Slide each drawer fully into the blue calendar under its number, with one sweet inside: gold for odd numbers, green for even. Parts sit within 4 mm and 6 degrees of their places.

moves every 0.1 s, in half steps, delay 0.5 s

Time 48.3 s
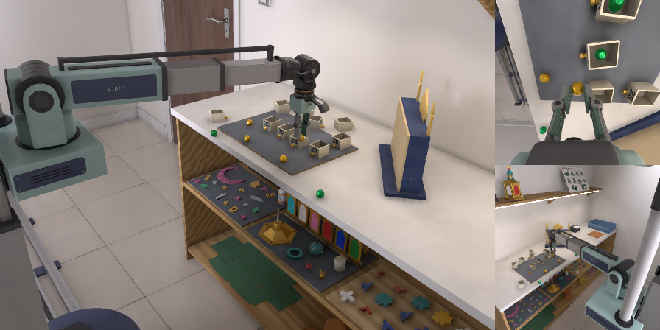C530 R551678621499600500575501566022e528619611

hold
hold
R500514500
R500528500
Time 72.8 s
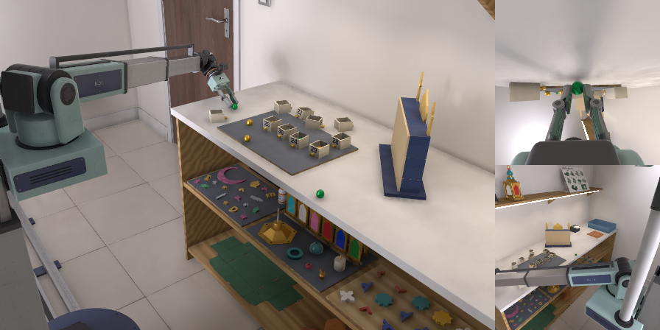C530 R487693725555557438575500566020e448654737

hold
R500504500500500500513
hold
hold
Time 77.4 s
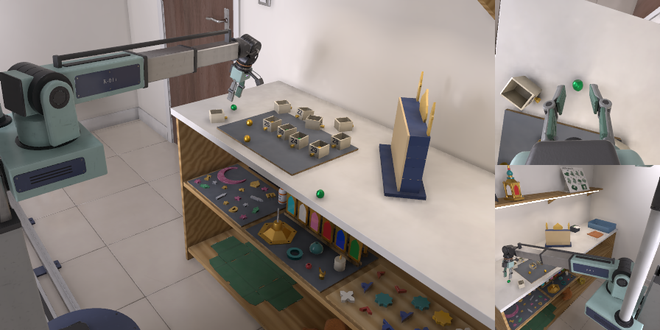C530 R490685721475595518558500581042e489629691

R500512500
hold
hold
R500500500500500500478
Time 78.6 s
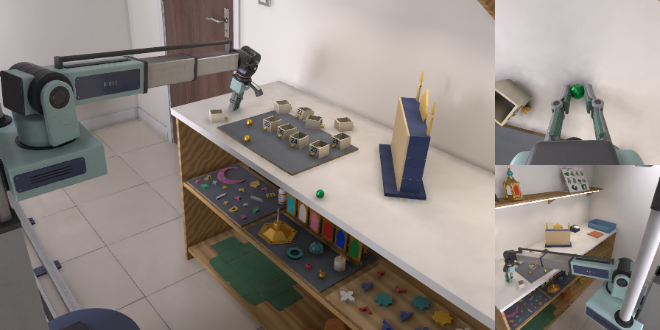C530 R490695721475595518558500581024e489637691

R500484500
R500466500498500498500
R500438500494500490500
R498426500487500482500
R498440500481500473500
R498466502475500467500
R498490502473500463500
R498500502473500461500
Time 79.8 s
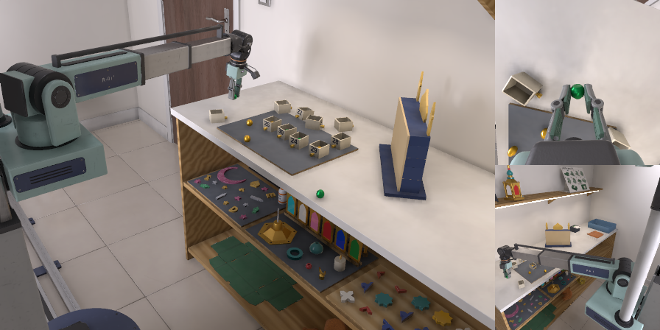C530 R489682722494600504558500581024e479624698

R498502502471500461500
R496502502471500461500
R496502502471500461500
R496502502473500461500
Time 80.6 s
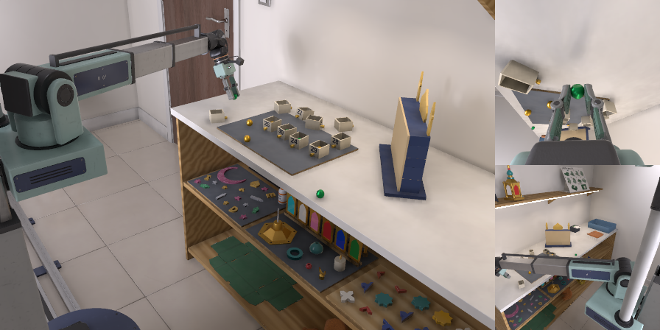C530 R489683722535590475558500581024e459628713

R496498502473500463500
R496504504473500463500
R496528504475500465500
R498552502477500469500
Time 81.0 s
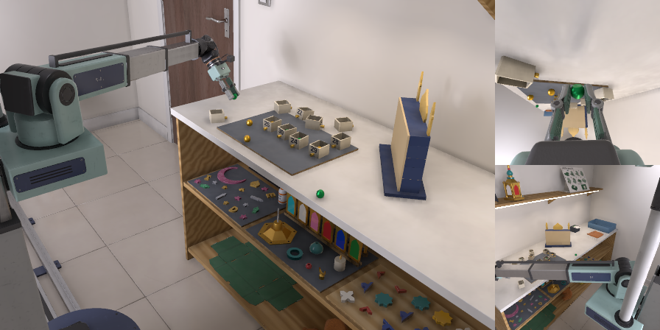C530 R488683722556572460558500581024e447638723

R498564502485500480500
R498556502
R498540500498500496500
R500526498
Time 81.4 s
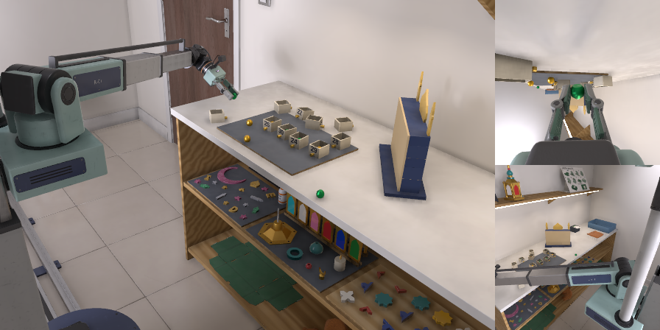C530 R487683723568554451558500581024e441646727

R500516500
R500506500500500500510
R500504500
hold
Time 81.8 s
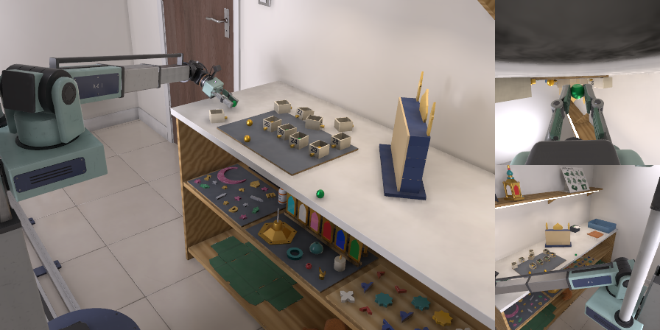C530 R487693723574541447558500581024e437662731

hold
hold
hold
R500484500
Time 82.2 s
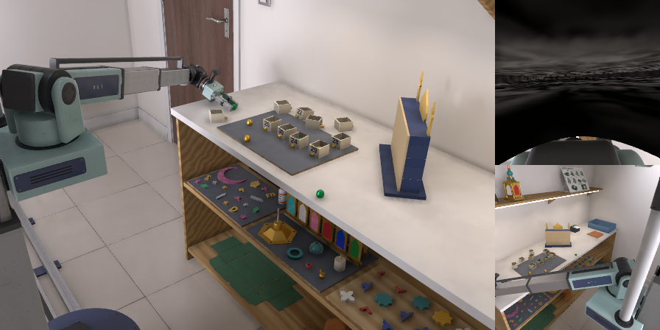C530 R487696723574541447558500581024e437666731

R500466500502502502500
R500440498506504508500
R502426498512506516500
R502440498517510525500
R502464498523512529504
R500486500527514531500
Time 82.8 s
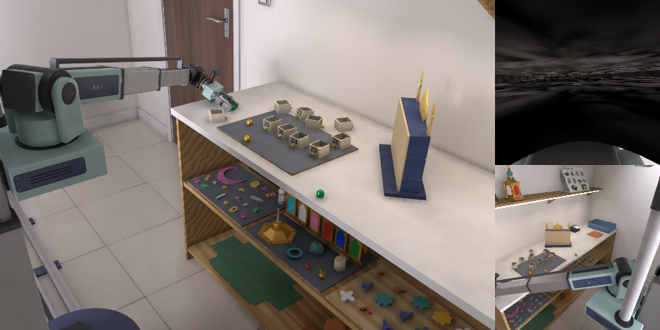C530 R487695723574541447558500581034e437666731

R500496498527514531500
R500496498529516531500
R500498498529516533500
R500498500531514531500
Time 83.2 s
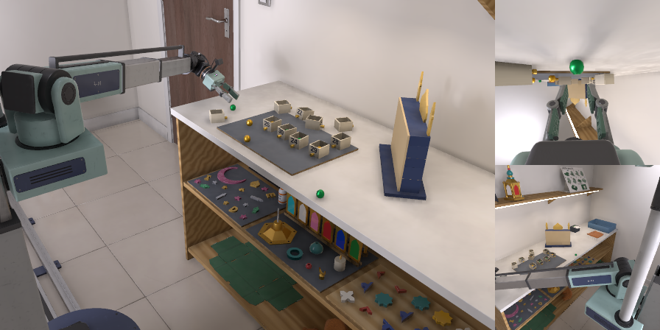C530 R487685723569549447561500579034e440652730

R502496500531514531500
R500496500531514529500
R502496498531516529500
R502496498533516529500
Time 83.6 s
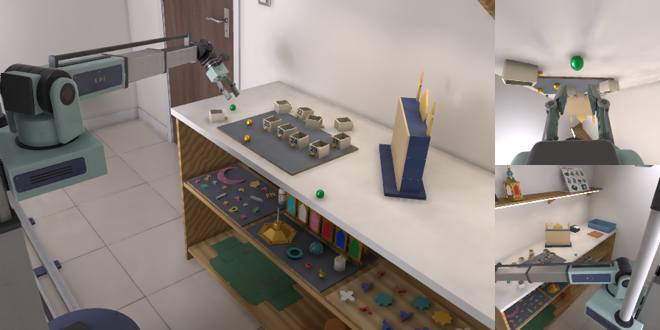C530 R487683723554569451568500574038e448640727

R502496500533514527500
R500496500533514527500
R500496500535514525500
R502494500535514525500
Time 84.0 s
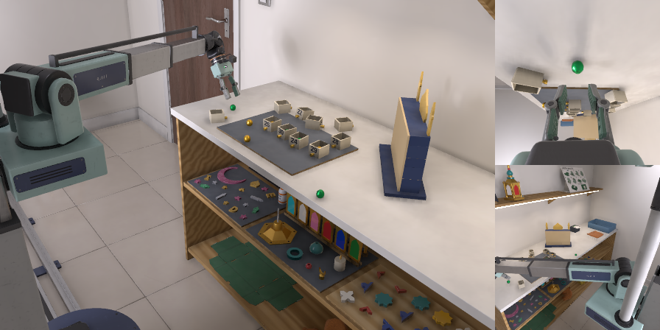C530 R487682722533587463575500567038e459629720

R502494500533514523500
R502496500527512517500
R500498500520508513500
hold
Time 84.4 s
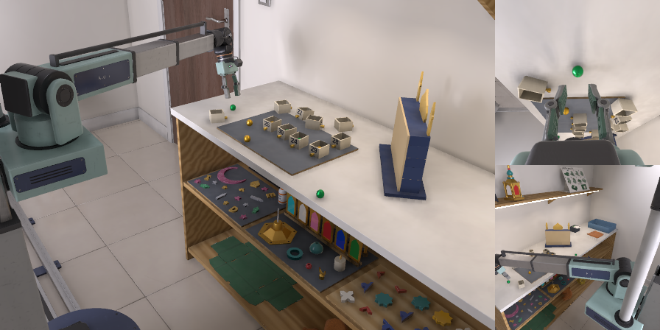C530 R488682722515597479580500560038e468624711

hold
hold
hold
R500516500
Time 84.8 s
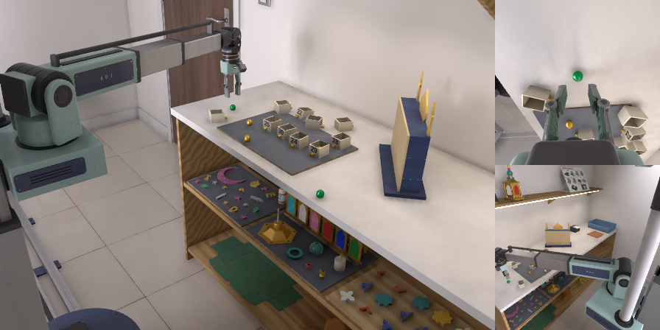C530 R488681722502600497585500553038e474622702

R500534500
R500548500
R500554500
R500548500
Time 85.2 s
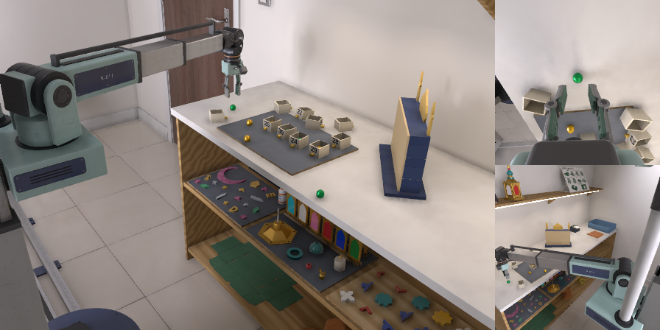C530 R488681722500600500585500552038e474622701

R500538500
R500522500
R500512500
hold
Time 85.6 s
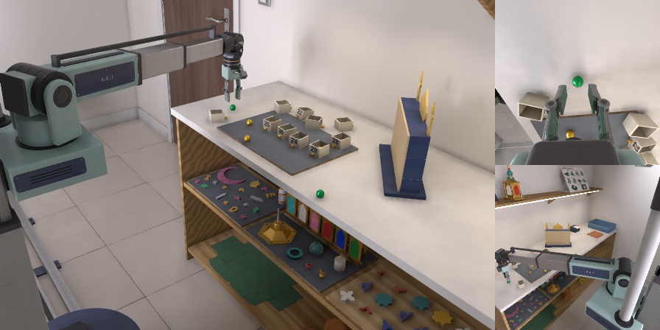C530 R488688722500600500585500552038e474628702

hold
R500500500500500500481
hold
hold
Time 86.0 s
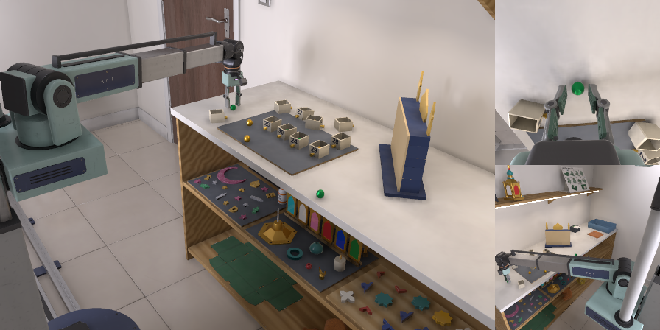C530 R488693722500600500585500552038e474633702

hold
hold
hold
R500486500500500500495
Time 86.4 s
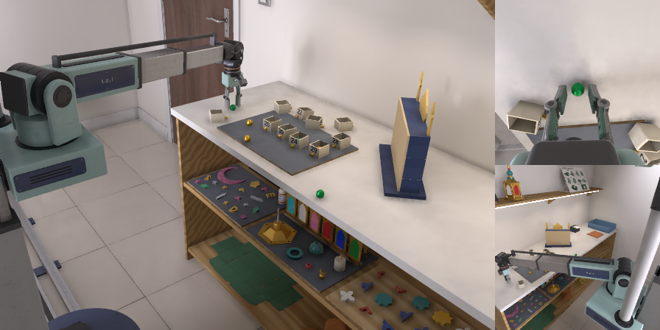C530 R488693722500600500585500552033e474633702

R498468496500502500500
R489442482500508500500
R477426459500516500500
R460438431500526500500
R447462408500534500500
R441484398500540500500
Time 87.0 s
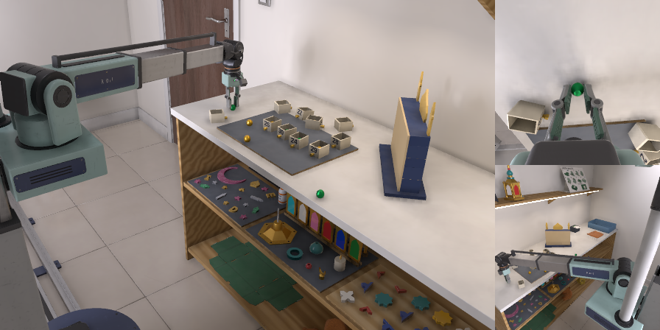C530 R488693722500600500585500552022e474633702

R441494398500540500500
R453500417500532500500
R468502441500522502500
R483502467500514502500
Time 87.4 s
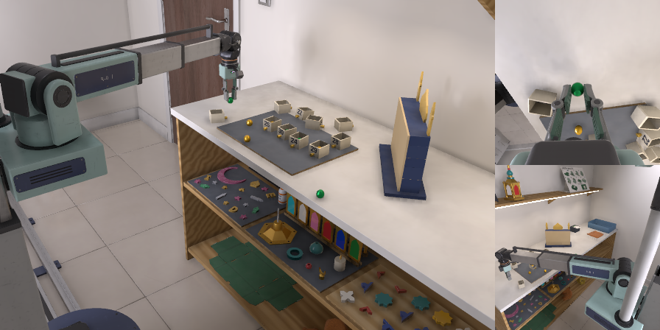C530 R485682717500600500589500545022e471623696

hold
R498500496498502500500
hold
hold
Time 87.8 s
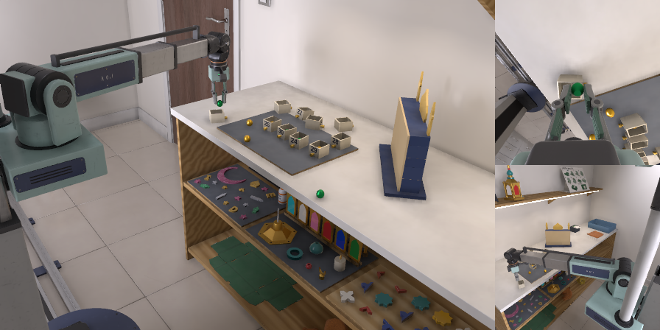C530 R474680698501600500597499523022e460621676

hold
R500512500
R500528500
R500540500
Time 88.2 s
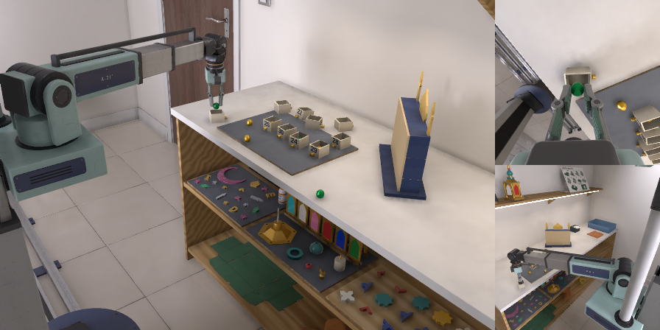C530 R473680696500600500598500518022e459622675

R500544500
R500540500
R500534500
R500522500
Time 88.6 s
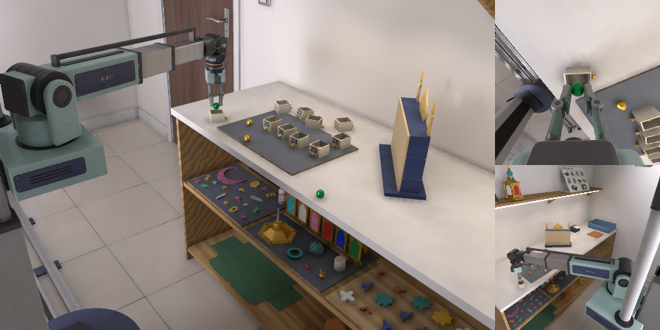C530 R473681696500600500598500519022e459623675

R500514500
hold
R500502500500500500510
R500500500500500500504
